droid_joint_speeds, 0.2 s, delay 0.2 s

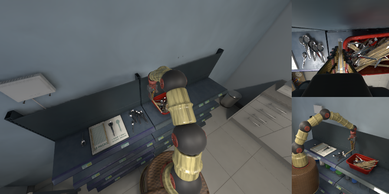R joints 2 29 28 71 0 51 -18, 709 -22 177, 0 -1 -100, 28 -96 1, 12. Torso joints 447. Base. Camera 59 174 957, 65 -13 -75, -20 -98 0

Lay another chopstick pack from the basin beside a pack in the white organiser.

[-0.44, -0.09, 0.08, 0.15, 0.00, -0.14, 0.44, 1.00, 0.000, 0.000, 0.000, 0.00]
